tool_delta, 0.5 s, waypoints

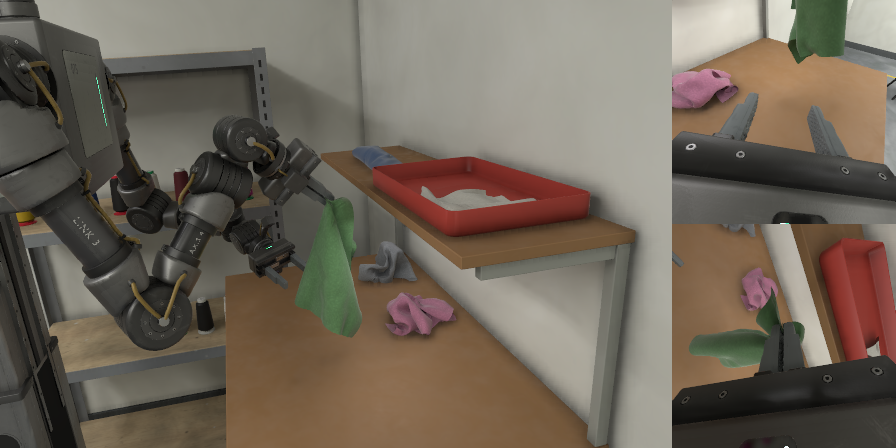R -36 223 894, 62 64 45, 71 -71 2, 3. L -127 451 1053, 64 28 -72, -77 15 -63, 61. Base. Camera 592, -2 30 95, 100 7 0

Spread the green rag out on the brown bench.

R501499501500500467497 L500500500
